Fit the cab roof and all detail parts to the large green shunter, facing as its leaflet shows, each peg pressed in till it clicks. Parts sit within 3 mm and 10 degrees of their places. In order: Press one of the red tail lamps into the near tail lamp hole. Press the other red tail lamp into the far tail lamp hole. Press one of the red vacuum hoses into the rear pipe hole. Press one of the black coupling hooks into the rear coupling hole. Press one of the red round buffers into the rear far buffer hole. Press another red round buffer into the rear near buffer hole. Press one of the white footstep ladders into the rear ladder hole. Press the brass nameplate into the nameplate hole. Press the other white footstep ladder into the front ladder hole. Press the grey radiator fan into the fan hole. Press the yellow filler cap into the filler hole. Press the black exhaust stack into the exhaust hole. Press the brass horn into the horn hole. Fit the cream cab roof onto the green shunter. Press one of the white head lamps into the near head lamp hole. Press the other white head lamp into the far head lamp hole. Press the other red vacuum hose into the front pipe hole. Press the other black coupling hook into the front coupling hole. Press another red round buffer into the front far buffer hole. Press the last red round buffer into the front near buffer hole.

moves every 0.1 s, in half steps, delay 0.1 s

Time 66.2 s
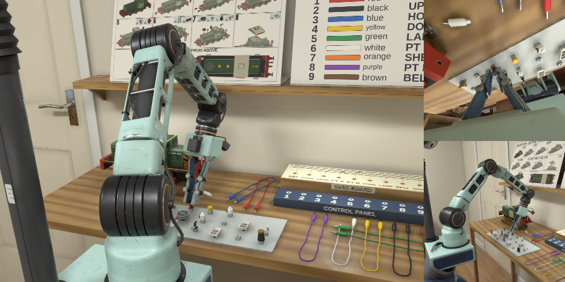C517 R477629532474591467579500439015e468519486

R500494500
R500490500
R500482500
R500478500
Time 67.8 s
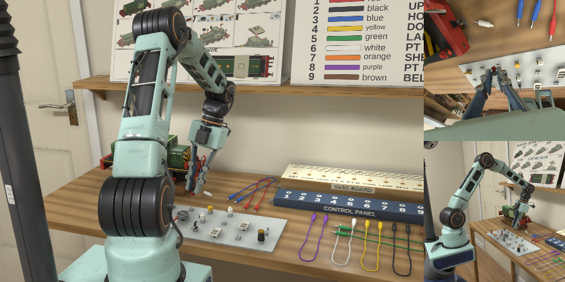C517 R480620535468594488589525462015e472510475

R511500515528478513500
R512500513531478513500
R511500515531478513500
R511498515531478513500
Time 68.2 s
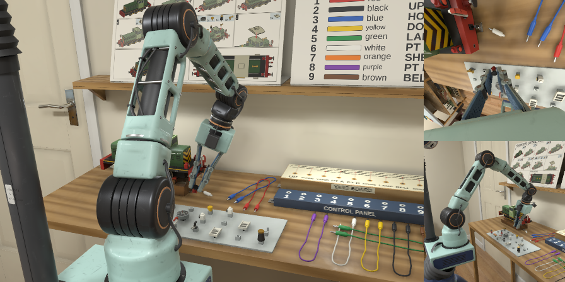C517 R482620538460592502590540484015e478508472

R511500515528478513500
R512500513528478513500
R511502515528478513500
R509502513531480513500
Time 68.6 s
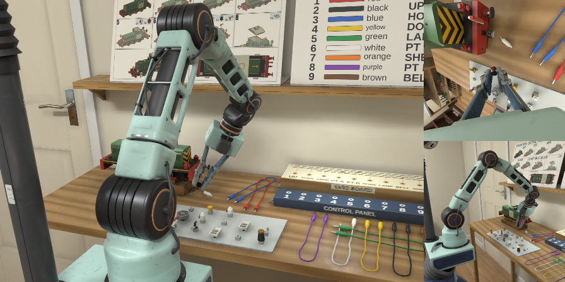C517 R485620542449585514586549512015e487509469

R511500515531480513500
R512500513531478513500
R511500515529478514500
R511500515529478514500
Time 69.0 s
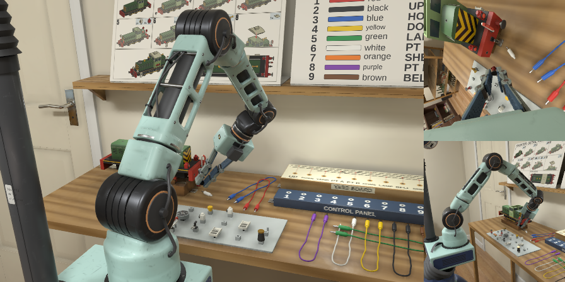C517 R487620544440577523579552534015e494512469

R511500515529478511500
R509500513529478511500
R509500513529478514500
R512500513529480514500
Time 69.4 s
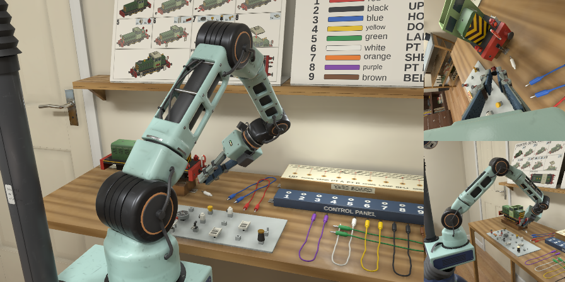C517 R489620547429565527566548557015e504518470

R512500513529480511500
R511500512529480511500
R506502513528478513500
R505502514528478513500e532552517
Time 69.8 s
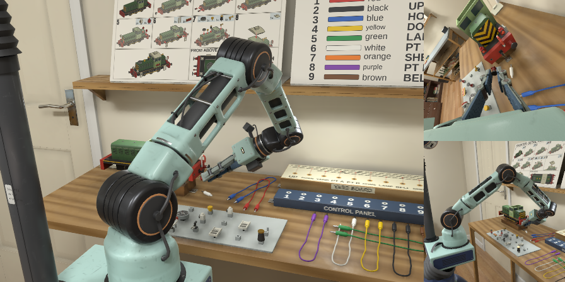C517 R491620550419553527552539576015e514527471

R501500513526482511500e523544514
R495500510522486510500
R493500507514490506500
R493500507508494503500
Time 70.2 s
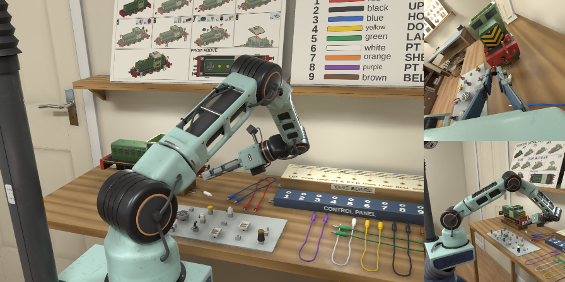C517 R491620553412541524538528588015e520537474

R496498504504498502500
hold
hold
R493500501
R487500504
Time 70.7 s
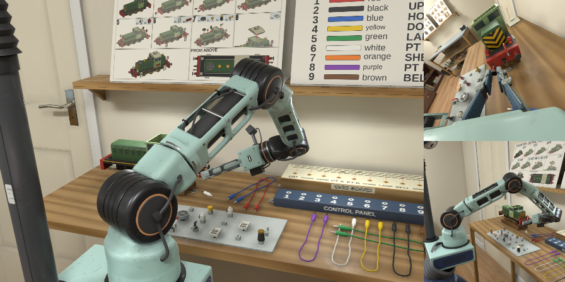C517 R491620553411540524536526590015e520539475

R487500506
R490498507
R488500505
R486500505
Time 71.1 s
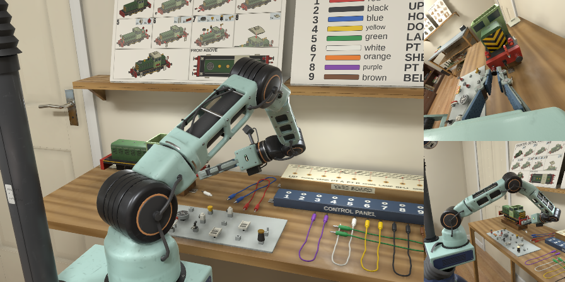C517 R488620554411540524536526590015e519539476

R490500504
R496500501
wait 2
R488500505
R483500508
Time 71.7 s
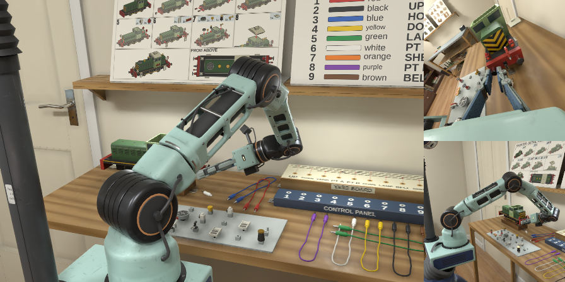C517 R487620555412540524536526589015e519539476

R478500509
R474500510
hold
hold
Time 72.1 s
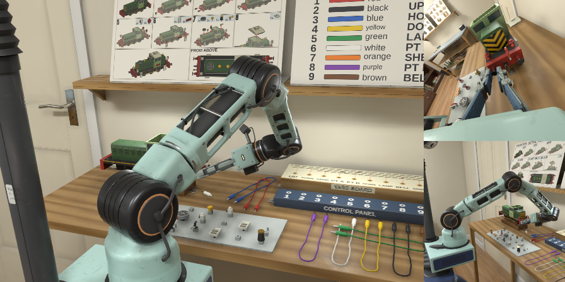C517 R486620555412541524536526589015e518538476

R487500506
R499500501
R501500499
R501500499
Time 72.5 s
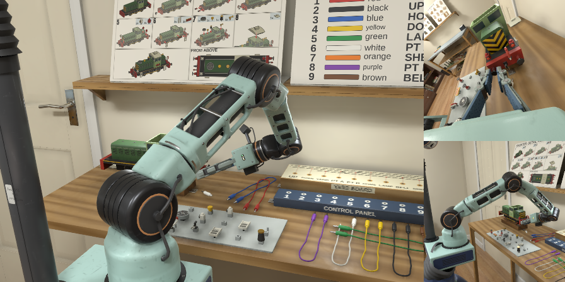C517 R486620555412540524536526590015e519539476

hold
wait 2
R503500500501498501500
R504498499
R506498497
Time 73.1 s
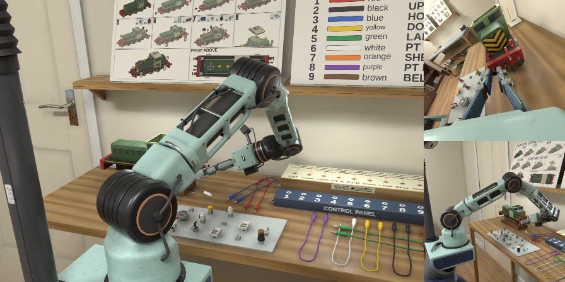C517 R486620555411540523535526590015e519539476

R506498497500500500500
hold
hold
R506498497500500500510
hold
